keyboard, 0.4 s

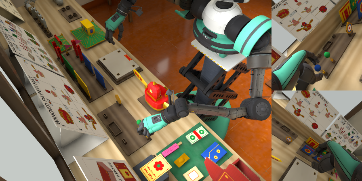R -145 794 952, -5 100 -3, -81 -6 -58, 22, tips 15 28 125, 24 65 125, 6 65 125, -10 40 66, -21 39 60. L 3 984 532, -18 98 -3, 97 18 17, 35, tips 15 -22 124, 23 -72 125, 6 -72 125, -10 -40 66, -21 -39 60. Base. Camera 1057, -4 79 62, 100 5 0

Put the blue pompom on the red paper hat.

L> x12 thumb 0 -7 0 index 0 7 0 middle 0 6 0
